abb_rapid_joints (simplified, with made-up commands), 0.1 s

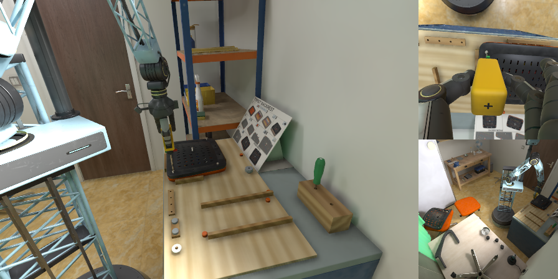R joints -47 31 39 131 -43 28 -21, 133 482 229, 0 4 -100, -79 61 3, 35, tips 0 -31 175, 30 96 176, 0 27 177, -30 95 176. Torso joints 688. Base. Camera 798 -8 588, -60 68 -43, 77 64 -5
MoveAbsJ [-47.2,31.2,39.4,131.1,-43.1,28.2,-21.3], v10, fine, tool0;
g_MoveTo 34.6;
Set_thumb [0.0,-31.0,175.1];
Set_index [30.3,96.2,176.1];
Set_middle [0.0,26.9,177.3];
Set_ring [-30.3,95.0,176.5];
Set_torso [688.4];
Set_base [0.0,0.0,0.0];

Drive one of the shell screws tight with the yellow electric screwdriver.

MoveAbsJ [-47.6,31.6,38.8,131.1,-43.5,27.8,-20.9], v30, fine, tool0;
g_MoveTo 19.7;
Set_thumb [0.0,1.7,161.6];
Set_index [30.3,95.8,176.3];
Set_middle [0.0,-21.3,151.4];
Set_ring [-30.3,94.8,176.6];
Set_base [0.0,0.1,0.0];
